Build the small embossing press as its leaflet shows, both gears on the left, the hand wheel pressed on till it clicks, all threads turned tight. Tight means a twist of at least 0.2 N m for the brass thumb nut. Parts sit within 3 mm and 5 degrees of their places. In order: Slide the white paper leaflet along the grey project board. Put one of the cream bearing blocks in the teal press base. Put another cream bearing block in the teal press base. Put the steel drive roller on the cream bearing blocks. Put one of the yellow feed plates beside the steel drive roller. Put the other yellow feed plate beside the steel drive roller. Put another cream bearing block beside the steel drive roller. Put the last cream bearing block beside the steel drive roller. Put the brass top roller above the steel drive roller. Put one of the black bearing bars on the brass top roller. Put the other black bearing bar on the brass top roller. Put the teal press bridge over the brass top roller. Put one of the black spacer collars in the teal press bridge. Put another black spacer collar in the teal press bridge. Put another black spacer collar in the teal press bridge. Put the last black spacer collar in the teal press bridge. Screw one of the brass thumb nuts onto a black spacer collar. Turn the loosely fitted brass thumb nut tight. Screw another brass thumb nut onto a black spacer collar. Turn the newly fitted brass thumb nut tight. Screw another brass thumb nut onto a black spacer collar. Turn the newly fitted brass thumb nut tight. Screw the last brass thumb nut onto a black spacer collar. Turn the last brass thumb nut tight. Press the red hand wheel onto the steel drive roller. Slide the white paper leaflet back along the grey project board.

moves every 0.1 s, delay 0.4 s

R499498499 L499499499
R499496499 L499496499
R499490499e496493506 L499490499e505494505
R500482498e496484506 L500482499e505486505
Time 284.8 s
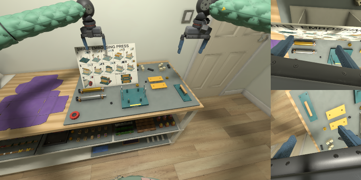C545 R577568394500600500400500499110e670529309 L434575422500600500600500501110e348536329

R499473498e496478506 L500474498e505479505
R499469498e495477506 L500470498e505479506
R499472499e495478507 L499472498e506479505
R500477499e496480506 L499477499e506481506
R500478499e496480506 L499478499e505481505
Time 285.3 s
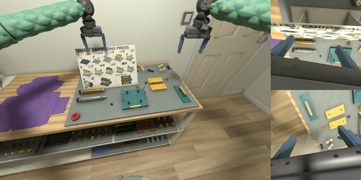C545 R577567394500600500400500499110e670530309 L434575422500600500600500501110e348537329

R499477499e496480506 L500478499e506481506
R499477499e496481507 L500478499e505482505
R499480499e496481507 L499480499e505482505
R499485499e496484506 L499485499e505486505
hold
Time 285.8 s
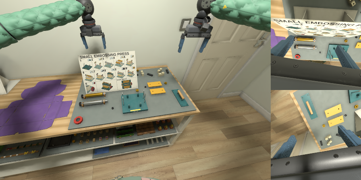C545 R577566394500600500400500499110e670529309 L434573422500600500600500501110e348536329

hold
hold
R500498499
hold
B501499502
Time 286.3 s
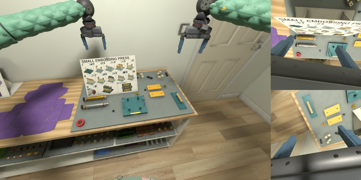C545 R577567394500600500400500499110e670528309 L434575422500600500600500501110e348535329

B505493508
B512484517
B519475527
B524469534
B526467537
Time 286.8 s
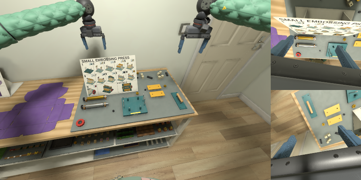C545 R577567394500600500400500499110e670528308 L434574422500600500600500501110e348535329

B525468536
B522472532
B516478524
B509488514
hold
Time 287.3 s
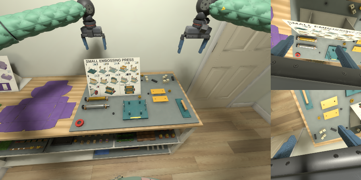C545 R577568394500600500400500499110e668529305 L434575422500600499600500501110e348535330

hold
hold
hold
hold
hold
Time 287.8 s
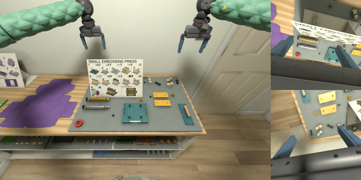C545 R576567393500600500400500499110e669528308 L433574421500600500600500501110e347535328

hold
hold
R499499498500500500462 L499499498500501500460
R499507502500499500500 L503501500502506498460
R500518508500498500500 L509503504503512495460
